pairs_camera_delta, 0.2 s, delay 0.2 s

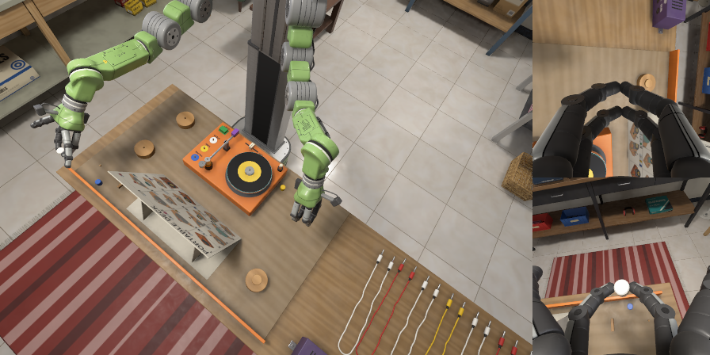R -644 -87 876, -54 79 28, -73 -61 30, 126, tips 18 -98 131, 18 104 128, -18 17 150, -18 -16 149. L 117 128 884, -7 77 64, -58 49 -65, 0, tips 19 5 146, 18 -8 146, -18 -5 146, -18 8 145. Base. Camera 1114, 10 -43 -90

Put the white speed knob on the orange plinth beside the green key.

R: position x=+9 y=+1 z=+2 rotation rx=+0.1 ry=-0.1 rz=+0.0 thumb thumb_x=+0 thumb_y=+0 thumb_z=+0 index index_x=+0 index_y=+0 index_z=-1 middle middle_x=+0 middle_y=-10 middle_z=-3 ring ring_x=+0 ring_y=+9 ring_z=-3 | L: position x=+4 y=+3 z=+1 rotation rx=+0.1 ry=-0.1 rz=+0.0 thumb thumb_x=+0 thumb_y=-2 thumb_z=-2 index index_x=+0 index_y=+4 index_z=-1 middle middle_x=+0 middle_y=+4 middle_z=-1 ring ring_x=+0 ring_y=-4 ring_z=-1 | base forward=+0 left=-1 turn_left=+0.0
